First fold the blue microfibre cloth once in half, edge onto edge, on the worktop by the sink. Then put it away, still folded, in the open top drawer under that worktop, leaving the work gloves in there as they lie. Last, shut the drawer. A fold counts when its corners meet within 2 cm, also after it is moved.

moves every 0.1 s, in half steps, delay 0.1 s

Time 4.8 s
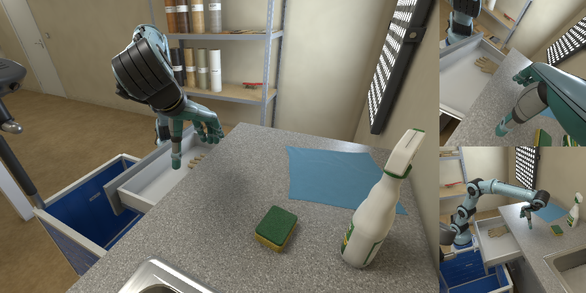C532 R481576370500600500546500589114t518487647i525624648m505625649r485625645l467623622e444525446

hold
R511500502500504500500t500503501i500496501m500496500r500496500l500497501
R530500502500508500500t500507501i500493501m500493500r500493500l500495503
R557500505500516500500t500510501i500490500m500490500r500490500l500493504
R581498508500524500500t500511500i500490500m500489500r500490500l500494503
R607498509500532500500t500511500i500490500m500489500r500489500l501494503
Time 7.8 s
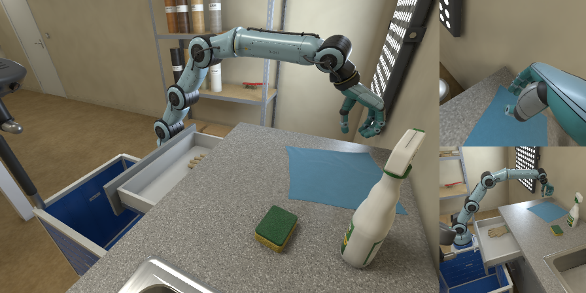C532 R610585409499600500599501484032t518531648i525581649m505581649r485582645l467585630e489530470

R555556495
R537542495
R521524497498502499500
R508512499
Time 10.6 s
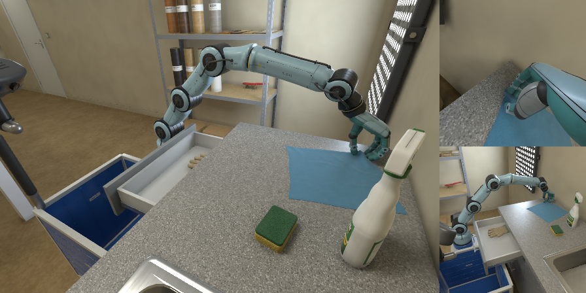C532 R620606408500600499597500477020t518537648i525574649m505574649r485573645l467576630e497537468

R489510504t500503500i500495500m500495500r500495500l500495500
R489510504t500503500i500495500m500495500r500495500l501495500
R487510502t500503500i500495500m500495500r500495500l501495500
R487510502502500501500t500503500i500496500m500495500r500495500l500495500
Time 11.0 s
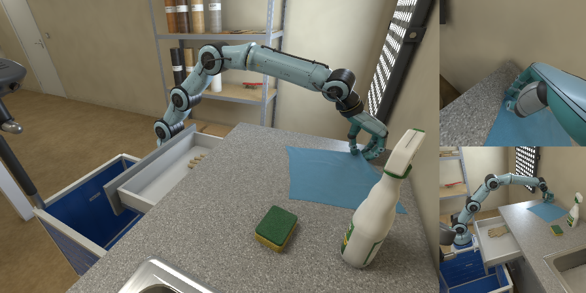C532 R618606409500600499597499477008t518542647i525568649m505568649r485567645l467570630e496536469

Rt500503500i500495500m500495500r500495500l500495500
Ri500496500m500495500r500495500l500495500
Rt500503501i500496500m500495500r500494500l500495500
R496508502i500495500m500495500r500495500l500495500
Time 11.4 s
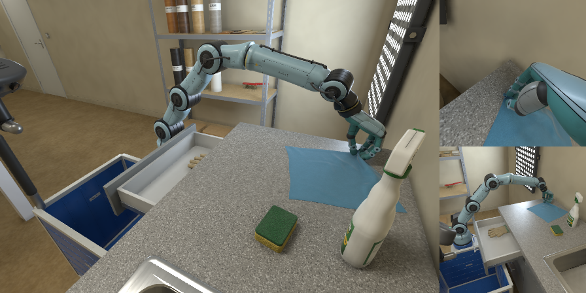C532 R617606409500600500597499477000t518544647i525563649m505562649r485562645l467564630e495535469

R489496504t500504500i500495500m500495500
R479480508t500506500i500494499
R467460513t500507499
R456438517t501511497i500493498
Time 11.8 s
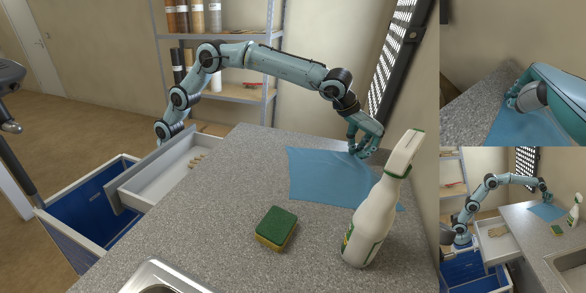C532 R616605410500600500597500477000t517545649i525561650m505559650r485558645l467560630e494534469

R447426520t503526490i498485494m501492496
R442426521t505539482i497478490m501489494
R435430523t506543479i497477489m501488493
R428436524
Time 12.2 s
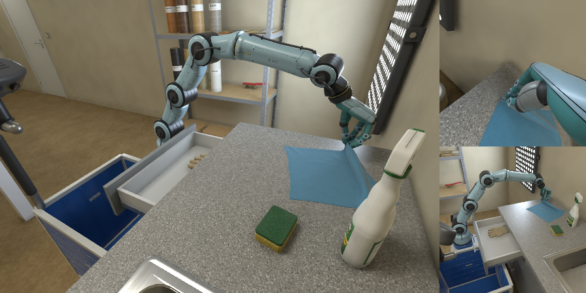C532 R608594413500600500597500477000t517546649i525560649m505558650r485557645l467560630e487528473

R422444528t505541479
R418452526
R414464528
R411478528
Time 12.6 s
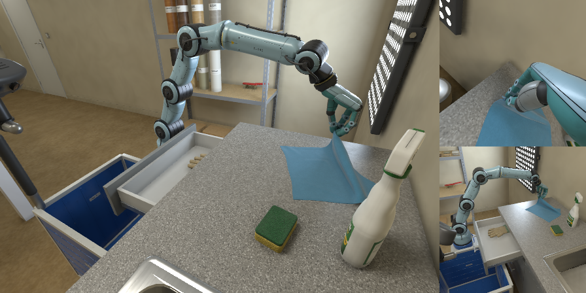C532 R596586416500600500597500477000t518547649i526560650m504557649r485557645l467560630e476521478

R411496528
R414514528
R422528525
R432538523
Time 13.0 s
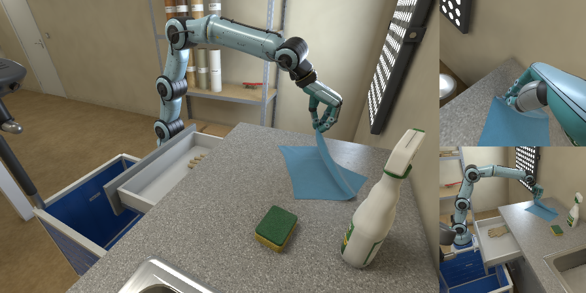C532 R583585421500600500597500477000t518547649i526560650m504557649r485557645l467560630e465515485

R444546518
R453548514
R465548509
R478548507
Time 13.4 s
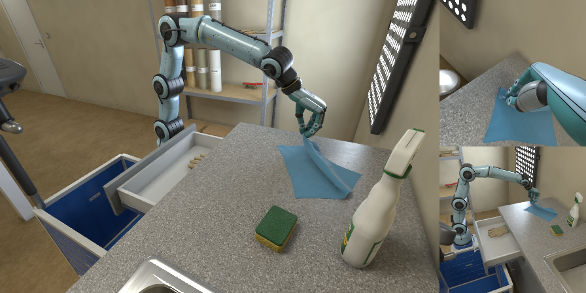C532 R574592423500600500597500477000t518547649i526560650m504557649r485557645l467560630e458512488

R488546505
R495544503
R497544500
R500540500
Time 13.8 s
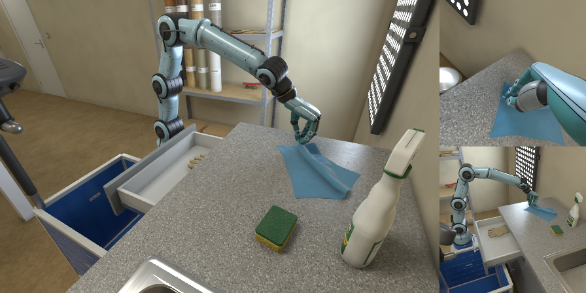C532 R572599424500600500597500477000t518547649i526560650m504557649r485557645l467560630e457512489

R500528500
hold
hold
hold
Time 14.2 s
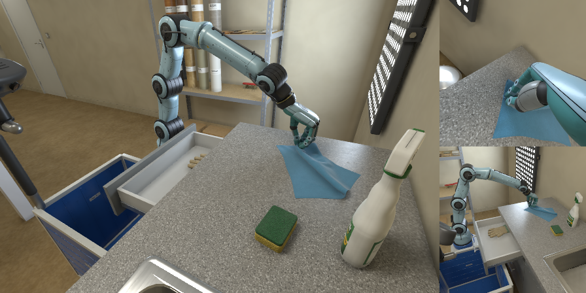C532 R572604424500600500597500477000t518547649i526560650m504557649r485557645l467560630e458513488

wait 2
R497500500t505539480i497477489m502490494
R496500499t503525488i498490495m501499497r499507501l499507501
R494500500t501499497i499508499m500516501r499518501l499516501
R494500500t500483500i500519501m500521501r500522500l500525500
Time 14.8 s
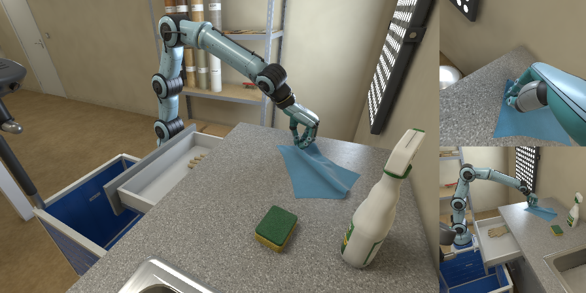C532 R571604424500600500597500477000t518548648i525562650m504559648r485561645l466564631e458513488

R494502500t501478500i500521499m501518500r501515499l501518499
R493502499i500517499m501513499r501510499l501510499
R492504501t500493500i500506499m500506500
R486504501
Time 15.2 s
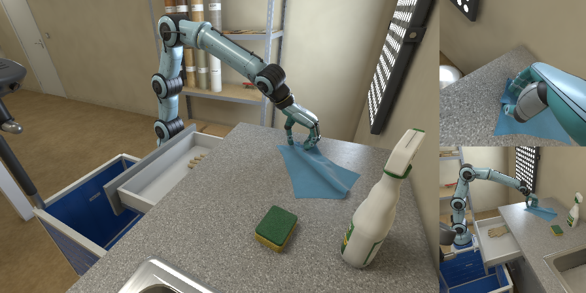C532 R570604424500600500597500477037t518528647i525584649m505582649r485582645l467585630e457512488

R475504502
R459502501
R446500503
R438500504
